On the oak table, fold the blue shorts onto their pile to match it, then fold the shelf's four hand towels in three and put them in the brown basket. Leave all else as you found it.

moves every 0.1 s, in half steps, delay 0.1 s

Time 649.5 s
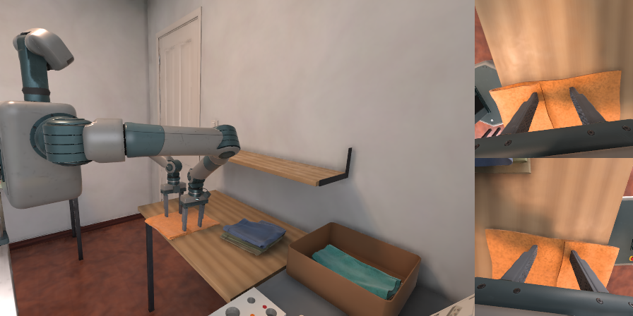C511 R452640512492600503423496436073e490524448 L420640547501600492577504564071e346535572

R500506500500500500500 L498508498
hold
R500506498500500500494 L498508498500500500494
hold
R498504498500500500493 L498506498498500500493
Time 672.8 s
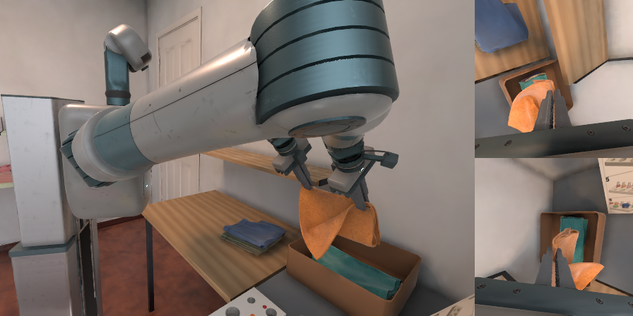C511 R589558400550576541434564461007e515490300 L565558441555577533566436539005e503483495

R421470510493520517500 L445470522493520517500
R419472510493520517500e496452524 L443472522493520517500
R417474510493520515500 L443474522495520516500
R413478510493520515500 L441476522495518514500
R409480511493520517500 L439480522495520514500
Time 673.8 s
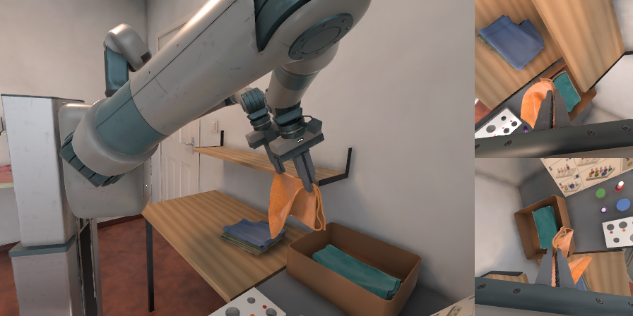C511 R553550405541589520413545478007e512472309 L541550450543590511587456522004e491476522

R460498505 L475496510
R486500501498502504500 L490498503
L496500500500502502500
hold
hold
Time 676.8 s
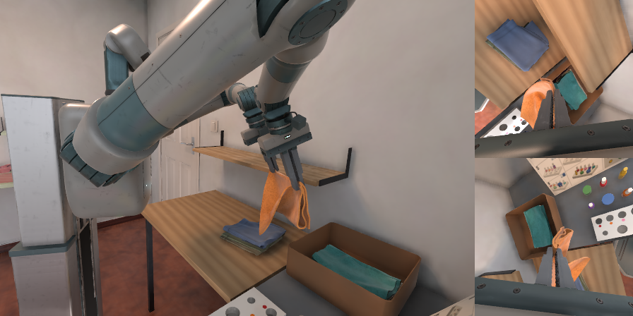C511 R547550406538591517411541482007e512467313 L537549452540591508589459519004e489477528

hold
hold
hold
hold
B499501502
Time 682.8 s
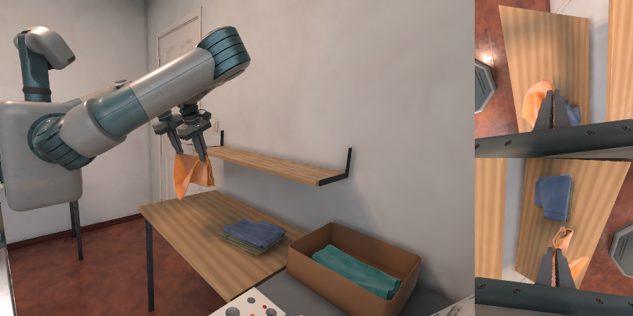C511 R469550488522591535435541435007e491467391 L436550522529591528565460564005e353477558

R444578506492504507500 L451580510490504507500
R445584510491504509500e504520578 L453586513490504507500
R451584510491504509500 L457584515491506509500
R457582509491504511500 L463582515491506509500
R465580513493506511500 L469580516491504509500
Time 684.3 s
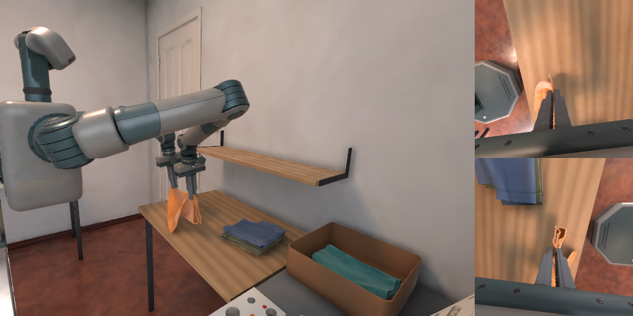C511 R455598500505599515424514436007e494490427 L425598536512599506576487563004e345509572

R522544522493500511500 L522544522490500507500
R526542522493500511500 L526540522490500507500
R528538522493500509500 L526540522491500509500
R530538524493500509500 L528538524493500509500
R530536526493500509500 L528536524492500507500
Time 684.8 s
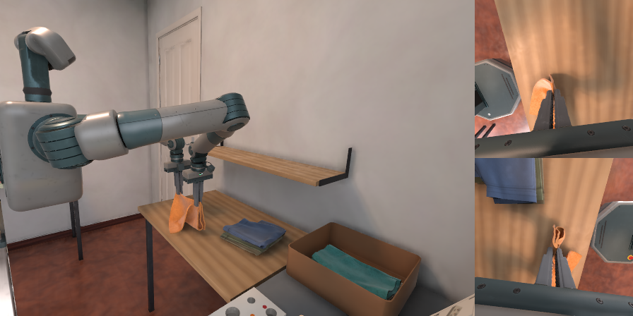C511 R461608505498600510423504436007e495499431 L430608541506600498577496564004e349517571

R530534526494500506500 L530534526494500506500
R530532526494500506500 L532532528494500506500
R532532528494500506500 L532534526494500506500
R532534526494500506500 L532534526494500506500e543528479
R532536526496500506500 L530536524
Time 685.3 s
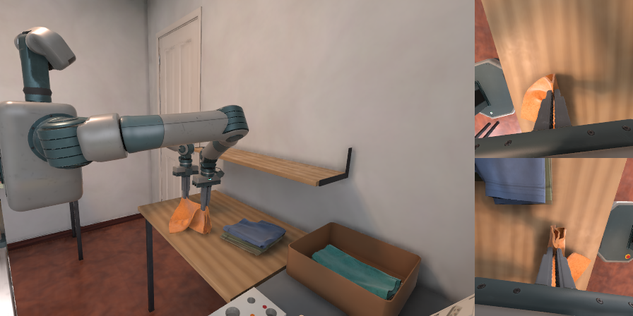C511 R468615511492600505423497436007e495508435 L437616547501600494577504564005e356524568

R530538524498500504500 L530538526498500504500
R528540522498500502500e490540527 L528540524498500502500
R526542522498500502500 L528542522498500502500
R526542522 L526542522
R526544522498502502500 L526544522500500502500
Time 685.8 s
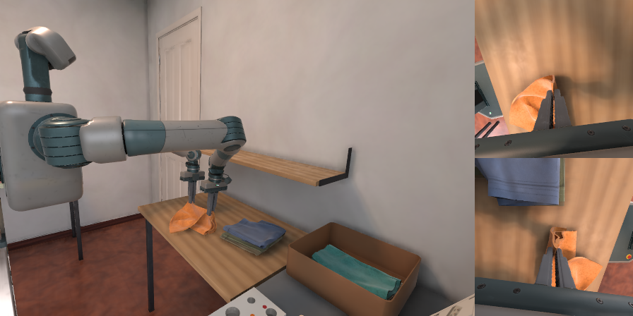C511 R474624516489599503424493436007e494516439 L444624552498600491577507564005e363530564

R526546520 L526544520500500502500
R523544518498500502500 L521544518498500502500
R515530513 L515530513
R506514506
hold
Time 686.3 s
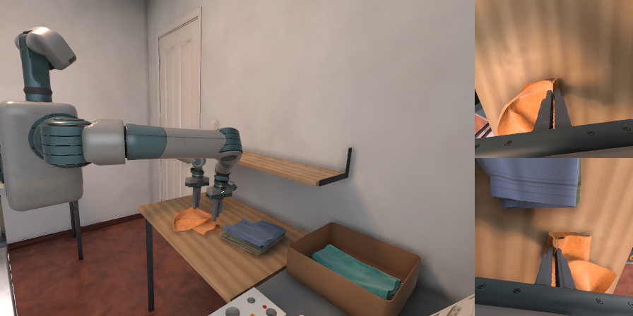C511 R479633520488599502424491436007e492525443 L449633556496599490577509563005e370538559

hold
hold
hold
hold
hold
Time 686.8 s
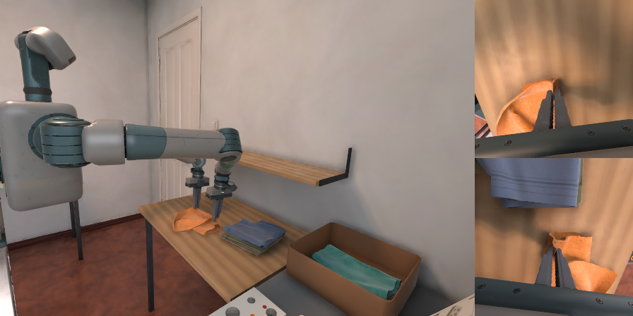C511 R479633520488599502423492436007e492526443 L449634556497599490577509563005e370539559

R509500507504502496500 L506500506506500494500
R519502515509502491500e496496506 L517502515511500489500
R528504520515502487500e500496500 L526502522515500485500
R530504522517500485500e502496496 L528502524515500483500
R530506522517500485500e502502496 L530502522513500483500
R528502524517500487500e500502502 L528502522513500485500
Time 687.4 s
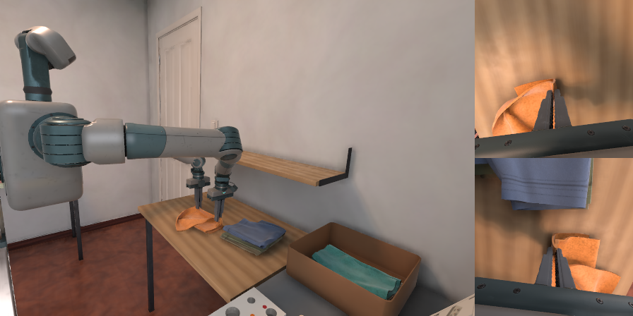C511 R483634523494599508423500437007e492525443 L453634559504600497577499564004e369538559

R517500517 L519500517509500489500
R509498507508500493500
R502498502
L498498498502500498500
hold
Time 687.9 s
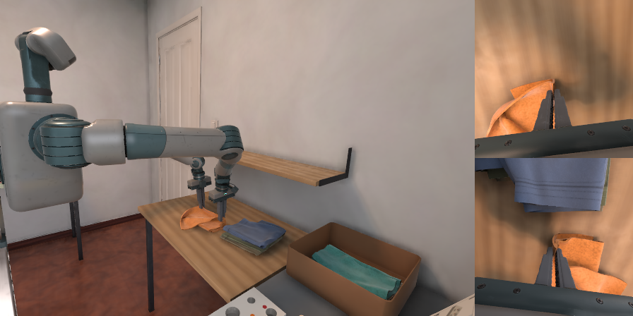C511 R487635526500599516423510437007e492524442 L457635562511599503577490563004e369538560

hold
L498498500
L500500502e510502493
L504506506500500498500e511506491
L511510507502500496500
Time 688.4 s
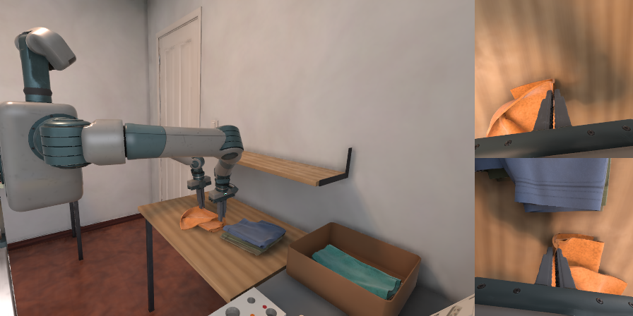C511 R487635526500599516423510437007e492524442 L457635562511599503577490563004e369538560

L513514507
L513514509504500496500
L513512509504500496500
L509510509504500496513
L507506508
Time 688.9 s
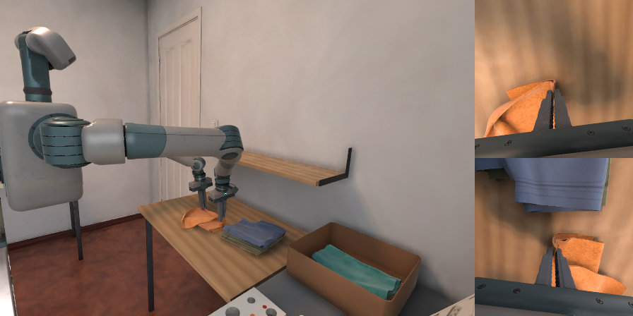C511 R487635526500599516423510437007e492524443 L460637564513599504577487563005e371540558

L502496504500500498508
L500482502500500500500
L496468500500500500507
L496456498
L492450495500502500504
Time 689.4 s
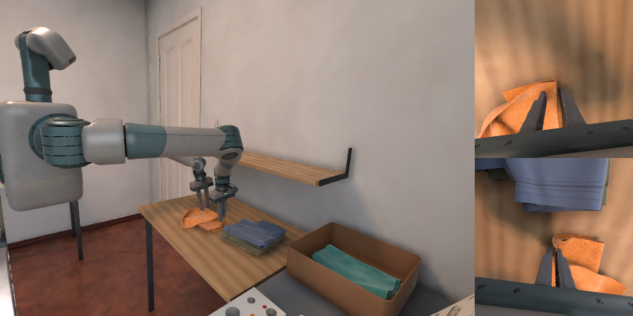C511 R487635526500599516423510437007e492524443 L461637565514599505576486563033e371539558

L485448491498508502500
L470452474494518506500
L448456454493528509500e475468520
L429462435493534511500
L422470423491538513500
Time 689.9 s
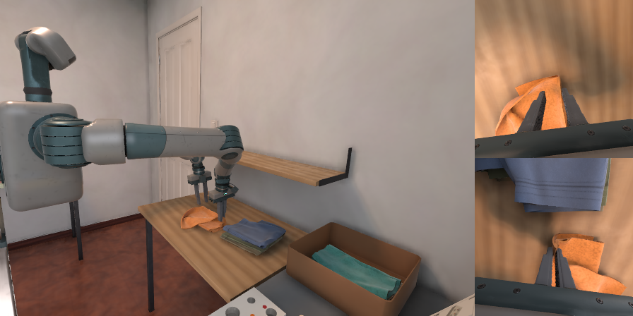C511 R487635526500599516423510437007e492524443 L456627562512599501582489557037e367533562

L424482421493540511503
L436490424495542508500
L446498426496542506500e488494507
L454502425496542506500
L460508425496542506500
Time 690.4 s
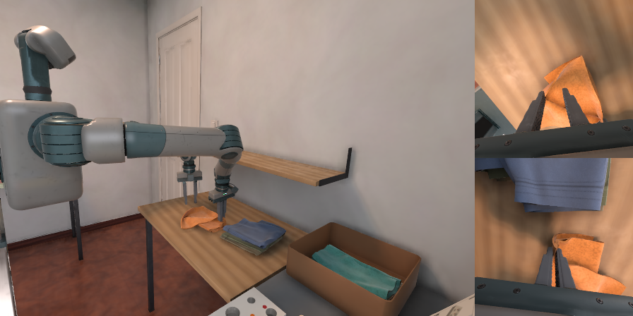C511 R487635526500599516423510437007e492523443 L442623547505600496595496531040e359529566

L468512422496544504500
L475512436496536504500
L485508459498522502500
hold
hold
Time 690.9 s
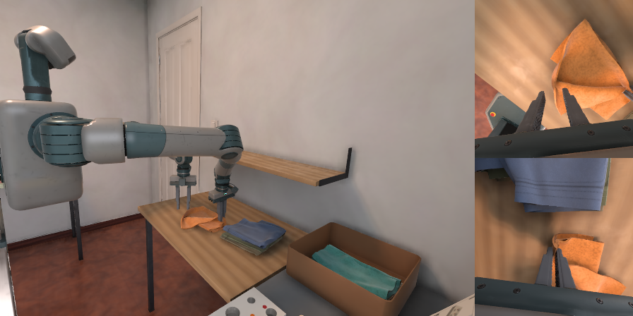C511 R487635526500599516423510437007e492523443 L436625533501600493600500504040e360529566

hold
hold
L503508488500498500496
L506520477502496500493
L508530473
L506532477504496500500
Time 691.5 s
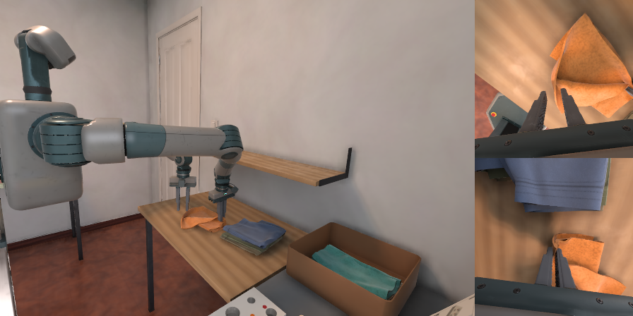C511 R487635526500599516423510437007e492523443 L436627531500600493600500504033e361531565

L503534486e517518489
L499534492502498500497
L498534496
L498532498500498500497
L500528498
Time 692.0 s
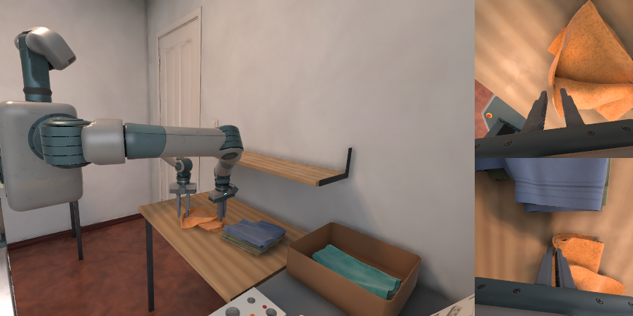C511 R487635526500599516423510437007e492524443 L437634528500600495600500506030e365534563

L500518498500496500496
L502510494502492500500
L501506488502488500496
L503504482502486500500
L504502478502486500500
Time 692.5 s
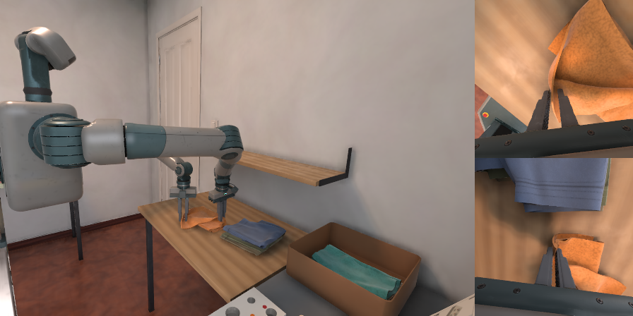C511 R487635526500599516423510437007e492524443 L438639527500600495599500510019e366537562

L504500478502486500497
L505500480502486500500
L505500482502486500500
L505500482502486500500
L505498482502486500500
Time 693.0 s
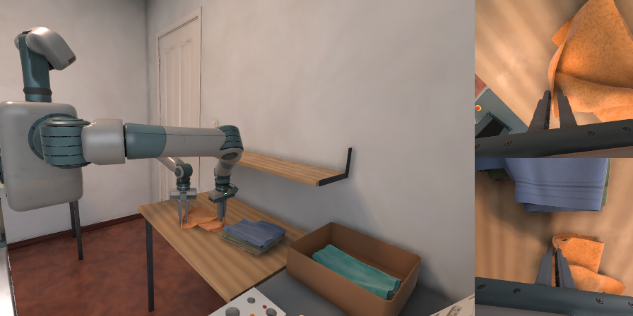C511 R487635526500599516423510437007e492524443 L439639523500600497598500520016e368538560

L503498482502486500500
L505498482502488500500
L505500482502488500497
L505498482500488500508
L505498482500488500500e515502489
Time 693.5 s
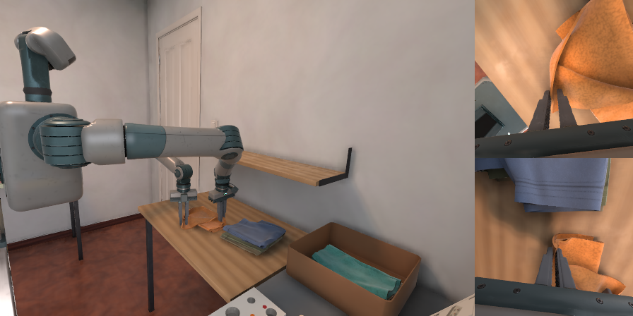C511 R487635526500599516423510437007e492524443 L440639519501600498595500530013e371539558

Le513498491
hold
hold
hold
hold
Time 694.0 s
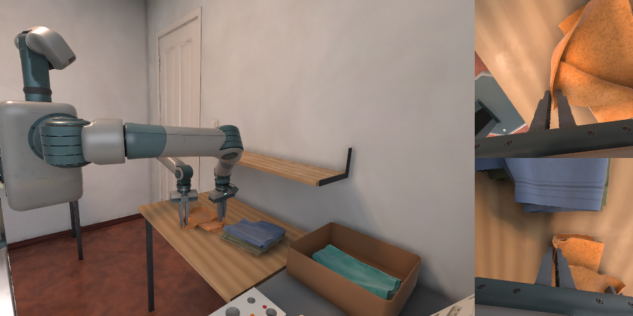C511 R487635526500599516423510437007e492524443 L441639517501600498594500535014e372538557

hold
L498500500500500500495
hold
L498500500500498500497
hold
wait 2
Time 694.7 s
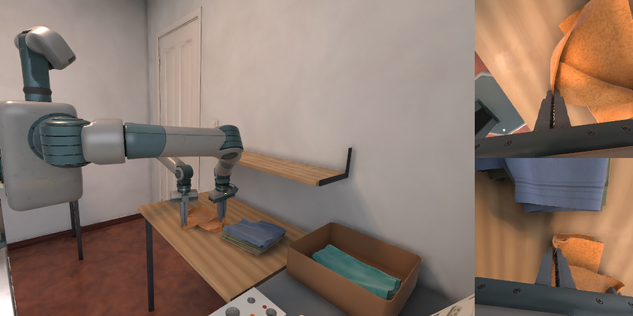C511 R487635526500599516423510437007e492524443 L441639517501600498593500536004e372538557

L496500498500500500497
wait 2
L496498500500498500504
L494480502500490500500
L492458505500482500500
L490444507500474500500
L489442509500472502500
